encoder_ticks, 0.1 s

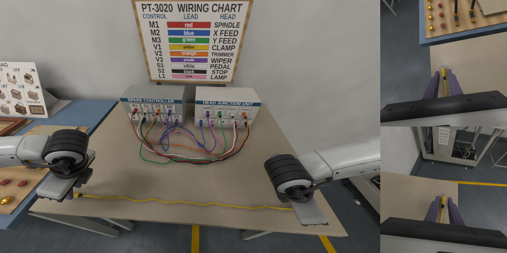R joints 106 43 -131 138 -102 102 4, 280 -345 45, 0 -64 -77, -100 1 0, 26. L joints 103 70 -120 137 -109 103 -24, 285 398 46, -6 50 -86, 100 0 -7, 26. Torso joints 354. Base. Head 3 44. Camera 152 4 487, 72 4 -69, 5 -100 0
3251,2540,561,3618,887,3204,2099,26,3215,2846,678,3606,808,3224,1777,26,354,0,0,2048,2083,2548

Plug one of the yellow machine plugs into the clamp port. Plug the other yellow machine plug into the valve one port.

3244,2542,554,3614,874,3199,2098,26,3205,2848,672,3602,794,3216,1775,26,354,0,0,2048,2083,2548
